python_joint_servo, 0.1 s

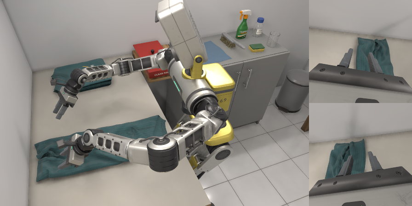R joints 64 28 -49 80 -128 67 24, 657 -131 928, 64 31 -70, 30 -94 -14, 45. L joints 111 35 -123 92 -113 36 68, 630 145 929, 69 -21 -69, -16 -98 13, 46. Torso joints 328. Base. Camera 415 777 1748, -18 -71 -68, -97 26 -1
right.servo_j([1.125, 0.495, -0.858, 1.398, -2.238, 1.162, 0.415])
right.gripper.move(0.045)
left.servo_j([1.942, 0.616, -2.138, 1.600, -1.969, 0.626, 1.192])
left.gripper.move(0.046)
torso.move(0.328)
base.move(0.000, 0.000, 0.000)

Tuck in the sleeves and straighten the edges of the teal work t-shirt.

right.servo_j([1.127, 0.503, -0.853, 1.375, -2.219, 1.140, 0.370])
base.move(0.000, 0.000, -0.001)
